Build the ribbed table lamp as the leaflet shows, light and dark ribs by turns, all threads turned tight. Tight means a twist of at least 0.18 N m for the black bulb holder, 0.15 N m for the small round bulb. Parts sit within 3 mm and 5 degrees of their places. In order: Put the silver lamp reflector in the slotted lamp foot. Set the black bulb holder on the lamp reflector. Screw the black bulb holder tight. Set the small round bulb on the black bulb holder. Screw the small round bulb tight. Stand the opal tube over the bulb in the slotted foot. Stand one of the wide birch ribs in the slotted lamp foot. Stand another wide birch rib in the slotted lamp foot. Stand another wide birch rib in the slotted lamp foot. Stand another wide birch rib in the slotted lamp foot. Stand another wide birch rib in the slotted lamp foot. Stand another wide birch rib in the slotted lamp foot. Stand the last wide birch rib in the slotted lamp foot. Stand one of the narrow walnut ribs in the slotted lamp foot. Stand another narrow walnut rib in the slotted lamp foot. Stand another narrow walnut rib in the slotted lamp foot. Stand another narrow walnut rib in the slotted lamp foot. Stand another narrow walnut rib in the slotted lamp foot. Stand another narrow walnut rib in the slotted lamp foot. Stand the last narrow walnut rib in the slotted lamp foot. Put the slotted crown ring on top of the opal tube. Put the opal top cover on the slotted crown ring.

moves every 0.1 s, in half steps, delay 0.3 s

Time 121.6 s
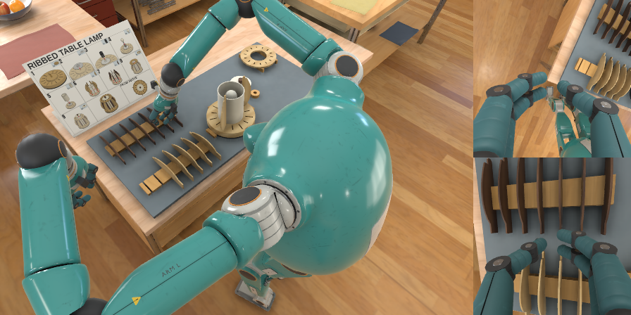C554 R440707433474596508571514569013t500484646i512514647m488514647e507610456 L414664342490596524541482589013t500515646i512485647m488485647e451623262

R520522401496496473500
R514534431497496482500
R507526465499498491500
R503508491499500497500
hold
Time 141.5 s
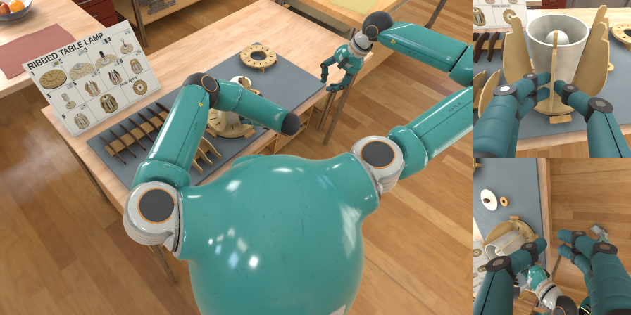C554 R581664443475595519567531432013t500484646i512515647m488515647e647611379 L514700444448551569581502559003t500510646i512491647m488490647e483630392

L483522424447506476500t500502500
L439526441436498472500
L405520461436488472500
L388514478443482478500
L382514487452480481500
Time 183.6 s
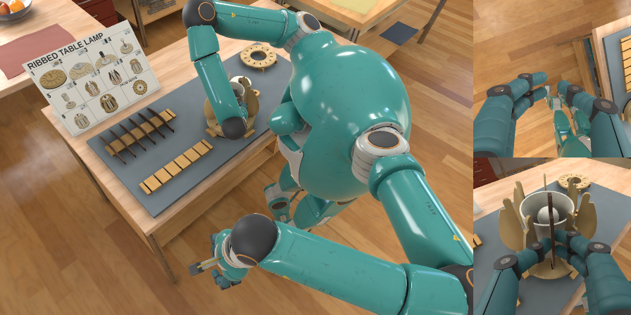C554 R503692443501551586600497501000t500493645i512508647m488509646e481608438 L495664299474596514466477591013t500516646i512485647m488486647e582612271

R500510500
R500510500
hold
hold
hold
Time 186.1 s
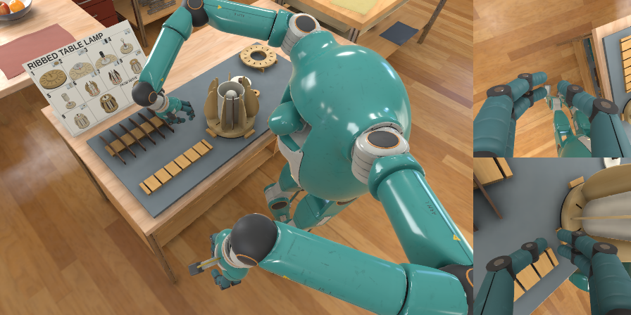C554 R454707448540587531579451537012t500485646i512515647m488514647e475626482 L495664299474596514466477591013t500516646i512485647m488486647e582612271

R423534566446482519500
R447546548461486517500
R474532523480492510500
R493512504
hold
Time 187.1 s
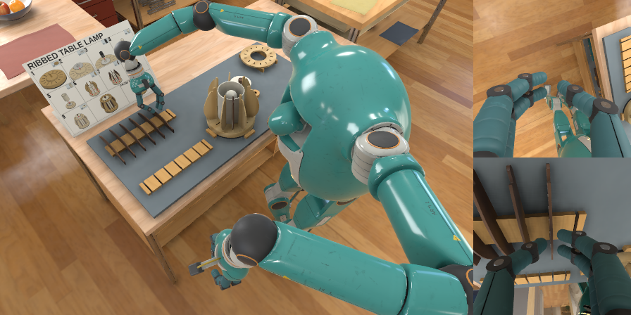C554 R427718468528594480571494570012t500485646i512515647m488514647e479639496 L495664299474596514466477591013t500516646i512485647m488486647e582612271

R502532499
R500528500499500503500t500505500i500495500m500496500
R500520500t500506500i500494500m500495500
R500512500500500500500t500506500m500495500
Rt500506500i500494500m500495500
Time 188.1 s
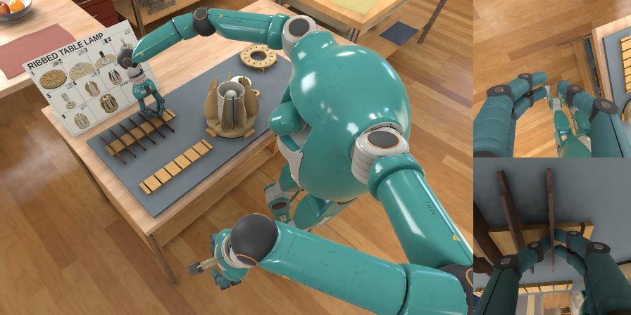C554 R427725468527594480571495571001t500491647i512509648m488509647e479644494 L495664299474596514466477591013t500516646i512485647m488486647e582612271

R502430503502506499500
R515422517506530487500m500490496
R531434528513556471500
R542448535517574462500e516468526
R552458536521582457500
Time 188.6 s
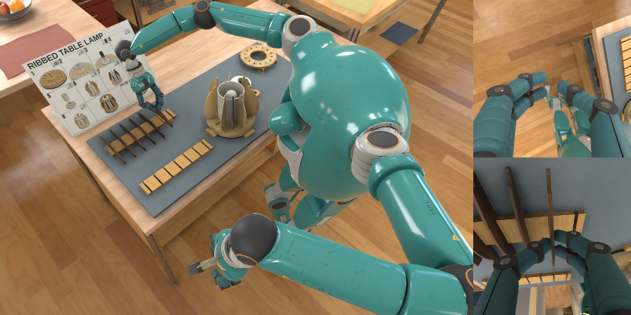C554 R430711470530593478580487558000t500492646i512508647m488508646e481637498 L495664299474596514466477591013t500516646i512485647m488486647e582612271

R561464535520582453500
R565474533521580450500
R565476533523580449500
R564476536523582449500
R559474539524582450500
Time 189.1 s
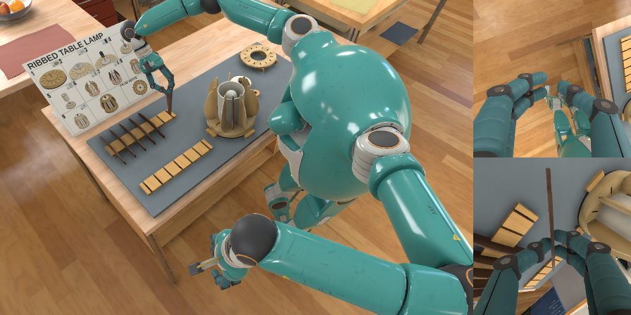C554 R444702478545583467586449492000t500492646i512508647m488508646e487630508 L495664299474596514466477591013t500516646i512485647m488486647e582612271

R552472543524580451500
R547472546524580450500
R544474546524580448500
R545480540522576444500
R547486535519572439500e543484528
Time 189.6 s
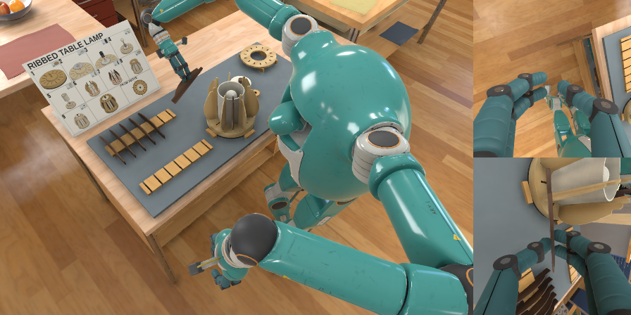C554 R461693490546569444514432428000t500492646i512508647m488508646e501624523 L495664299474596514466477591013t500516646i512485647m488486647e582612271

R552494527517566431500
R555500518514560426500
R558506511508554420500
R558508500503548421500
R558512476503534440500
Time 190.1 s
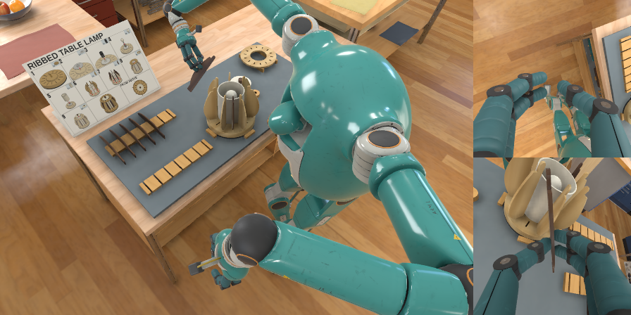C554 R474690496542553427438458434000t500492646i512508647m488508646e512621531 L495664299474596514466477591013t500516646i512485647m488486647e582612271

R554514453501520462500
R541522452500510481500
R525532464
R510522482
R502508496
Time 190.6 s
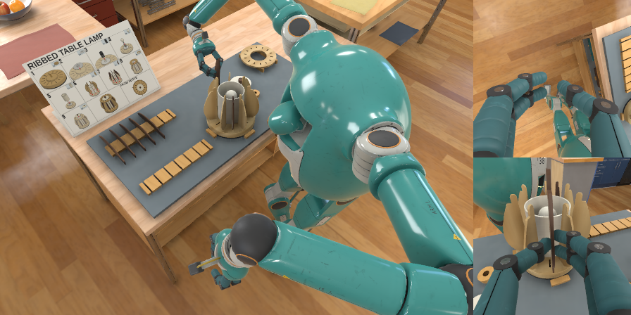C554 R488694488540534415410497456000t500492645i512508647m488508646e517622534 L495664299474596514466477591013t500516646i512485647m488486647e582612271

hold
hold
R502506496501498502500
R502510496503498501500
R501512497
R502510499
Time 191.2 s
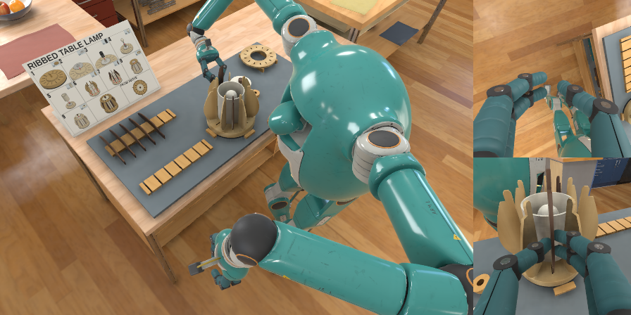C554 R490697486541535416410497456000t500492645i512508647m488508646e517623534 L495664299474596514466477591013t500516646i512485647m488486647e582612271

R500510500
R500510500
hold
hold
hold
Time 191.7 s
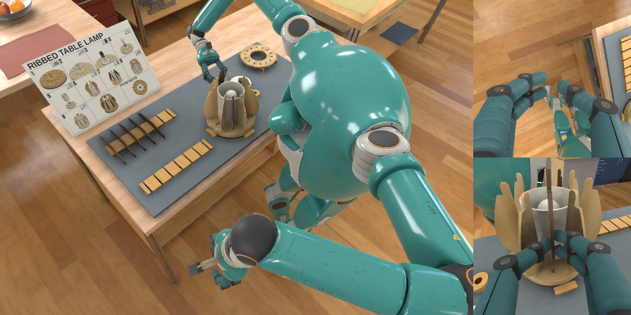C554 R490700486541535416411498455000t500492646i512508647m488508646e515624533 L495664299474596514466477591013t500516646i512485647m488486647e582612271

R500516500
R500532500t500510496i500492497m500492497e478514490
R500524500t500503499i500497499m500497499e480510491
R499508498t500499500i500501500m500501500
R498500504500500500500t500498500i500502500m500502500
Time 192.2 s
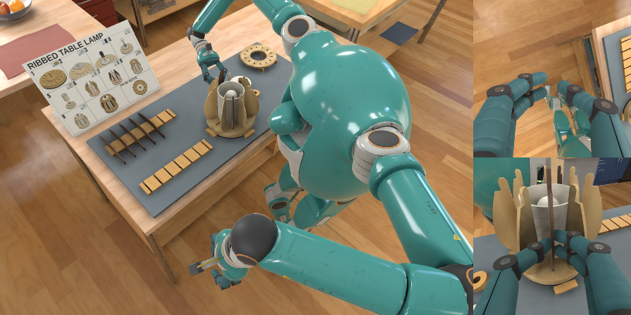C554 R490703486541535416411498455000t500492646i512508647m488508646e513626532 L495664299474596514466477591013t500516646i512485647m488486647e582612271

R496500512t500497500i500503500m500504500
R476492538t500496500i500504500m500504500
R457482556500496507500
R449486540498480536500t500496500i500503500
R449494512498464567500
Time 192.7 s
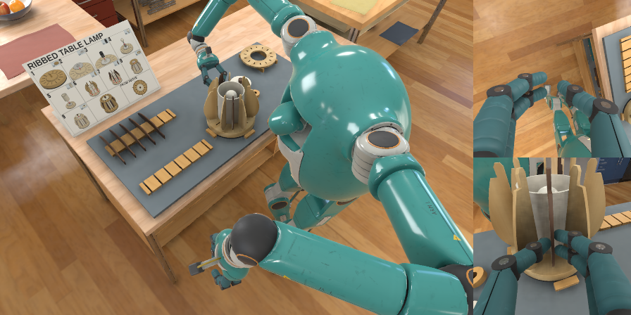C554 R489705488541535416411498455004t500489646i512511647m488511647e511627531 L495664299474596514466477591013t500516646i512485647m488486647e582612271

R450496491498454578500m500501500
R450498479497446577500
R448504468494438571500
R446508458494430564500
R447508451496426559500e454492462
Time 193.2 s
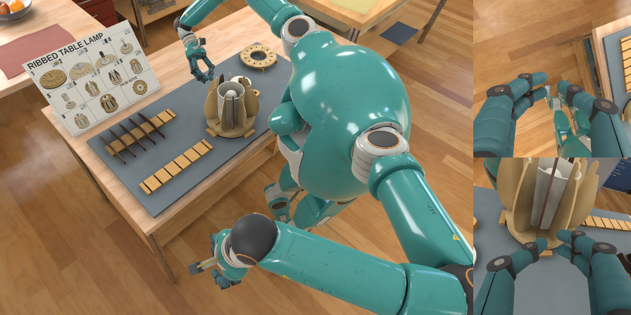C554 R475702494542555428438459433012t500485646i512514647m488514647e509625529 L495664299474596514466477591013t500516646i512485647m488486647e582612271

R448510445494422553500
R448512445494418548500
R446512446493416546500
R443510448492416545500
R440512452491416543500
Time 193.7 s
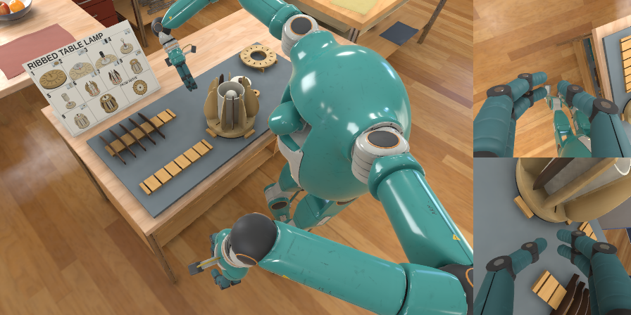C554 R461705482546577456524441423012t500485646i512514647m488514647e496625519 L495664299474596514466477591013t500516646i512485647m488486647e582612271

R440512455492414540500
R439510457492414537500
R437510458492414537500e471500452
R437512458494412536500
R439510457499410533500
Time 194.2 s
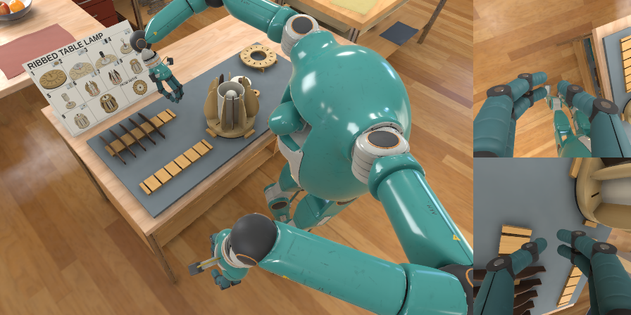C554 R444709469535592484590462477012t500485646i512514647m488514647e485627505 L495664299474596514466478591013t500516646i512485647m488486647e582612271

R445514456502412529500
R456526461501428525500
R467538473501448518500
R482528485502472511500
hold
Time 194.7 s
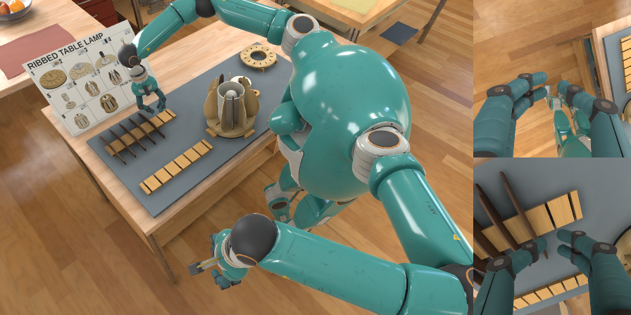C554 R427713458511599502583490555012t500485646i512514647m488514647e479629493 L495664299474596514466477591013t500516646i512485647m488486647e582612271

hold
R501500502500500500500
hold
hold
R502512499
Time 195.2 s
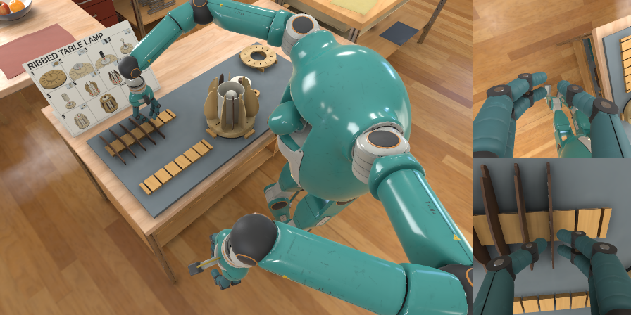C554 R423717456504600504571494570012t500485646i512514647m488514647e478631491 L495664299474596514466477591013t500516646i512485647m488486647e582612271

R502522499500502500500
R501526502
R498524501t500506500i500494500m500495500
R500518500
R500510500t500506500i500494500m500494500
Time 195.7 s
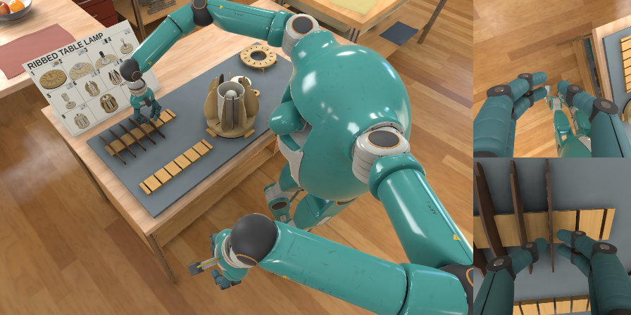C554 R423721456504600504572494569012t500485646i512514647m488514647e478633491 L495664299474596514466477591013t500516646i512485647m488486647e582612271

Rt500506499i500493499m500494499
Rt500502499i500498499m500494499
Rt500505498i500496498m500497499
Rt500509495i500493496m500495497
R500494500t500514493i500490495m500492496
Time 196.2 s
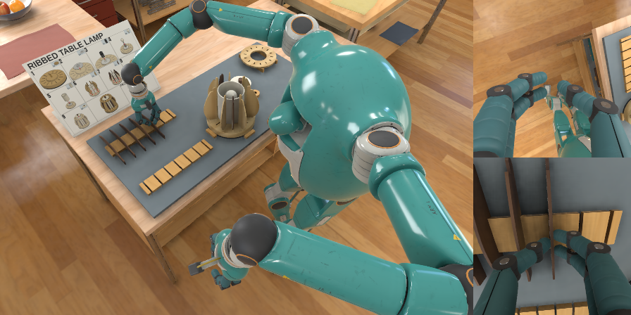C554 R423724456504600504572494569001t500490646i512508647m488508647e477635490 L495664299474596514466477591013t500516646i512485647m488486647e582612271

R500464500t500514493m500491495
R496430500497500502500i500490496m500491496
R474420499470496509500
R451430500439490516500
R434440500420492525500
